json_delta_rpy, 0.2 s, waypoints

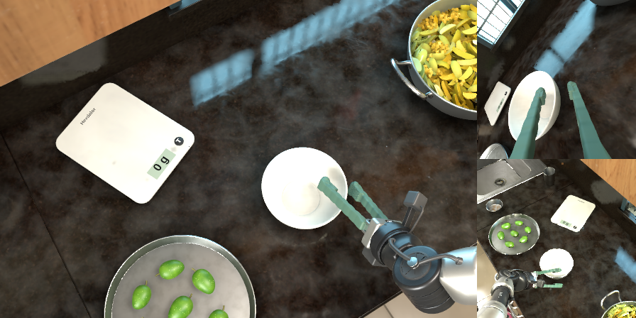R 543 -135 951, 79 -10 -61, -44 -78 -44, 48. Camera 340 198 1948, 32 -19 -93, -51 -86 0

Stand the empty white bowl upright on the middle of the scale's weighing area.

{"arm": {"position": {"x": 0.0, "y": -0.2, "z": 0.0}, "grip": 0.08}}
